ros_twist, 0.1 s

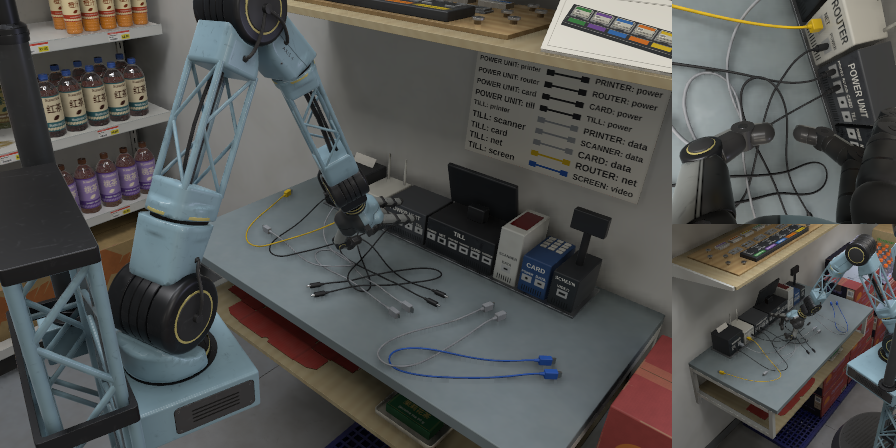R 651 255 73, 48 36 -80, 88 -18 44, 22, tips 0 -24 158, 30 122 159, 0 22 160, -30 123 159. Base. Camera -126 -818 851, 47 73 -49, 85 -53 2

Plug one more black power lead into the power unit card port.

twist: {linear: {x: -0.121, y: 0.000, z: 0.004}, angular: {x: 0.39, y: 0.53, z: -0.84}}
gripper: {position: 0.022}
thumb: {thumb_x: 0.000, thumb_y: 0.000, thumb_z: 0.000}
index: {index_x: 0.000, index_y: 0.000, index_z: 0.000}
middle: {middle_x: 0.000, middle_y: 0.000, middle_z: 0.000}
ring: {ring_x: 0.000, ring_y: 0.000, ring_z: 0.000}
cmd_vel: {linear: {x: 0.000, y: 0.000}, angular: {z: 0.00}}
